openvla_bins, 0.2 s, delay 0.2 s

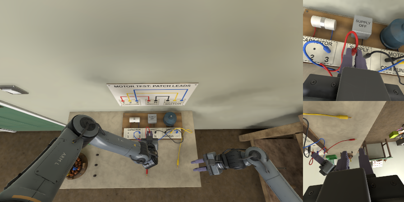R 232 344 745, -70 40 59, 22 91 -35, 26. L -12 206 880, -1 -40 92, 100 -1 1, 11. Base. Head 0 69. Camera 1806, 0 -36 -93

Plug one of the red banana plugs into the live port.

128 128 128 128 128 128 69 128 129 131 128 128 128 0 128 128 128 128 128
